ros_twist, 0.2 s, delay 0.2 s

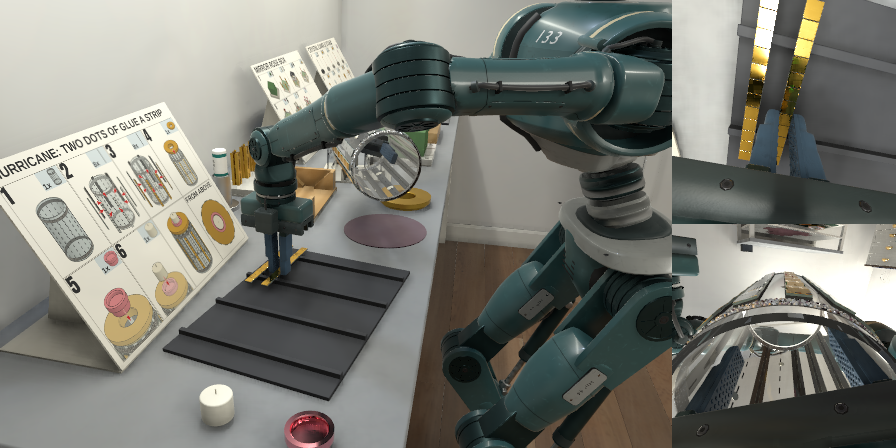R 389 -23 187, -25 97 -1, -92 -24 -31, 82. L 537 134 27, -1 1 -100, -94 34 1, 12. Base. Camera 397 949 459, 5 -92 -40, -100 -5 0

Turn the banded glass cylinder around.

right_twist: {linear: {x: 0.000, y: 0.000, z: 0.000}, angular: {x: 0.00, y: 0.00, z: 0.00}}
right_gripper: {position: 0.110}
left_twist: {linear: {x: -0.004, y: -0.005, z: 0.134}, angular: {x: 0.00, y: 0.01, z: -0.09}}
left_gripper: {position: 0.007}
cmd_vel: {linear: {x: 0.000, y: 0.000}, angular: {z: 0.00}}
